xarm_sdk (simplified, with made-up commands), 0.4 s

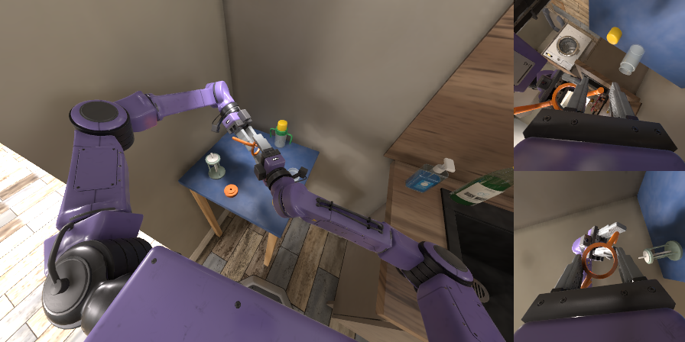R 481 169 271, 70 71 -4, -7 2 -100, 60. L 527 202 230, -33 -76 -56, 91 -11 -39, 40. Base. Head 22 52. Camera 120 28 649, 57 23 -79, 37 -93 0
right.set_servo_cartesian([480.7, 169.3, 271.4, -92.0, 3.3, -45.0])
right.set_gripper_position(543)
left.set_servo_cartesian([527.4, 201.9, 229.7, -145.2, 47.3, 109.9])
left.set_gripper_position(359)
base.move(0.0, 0.0, 0.0)
head.move(21.8, 52.1)

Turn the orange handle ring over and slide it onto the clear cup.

right.set_servo_cartesian([481.3, 168.5, 271.4, -92.9, 2.6, -44.5])
right.set_gripper_position(506)
left.set_servo_cartesian([534.2, 221.2, 242.3, -147.9, 45.7, 107.0])
base.move(0.2, 0.0, 0.0)
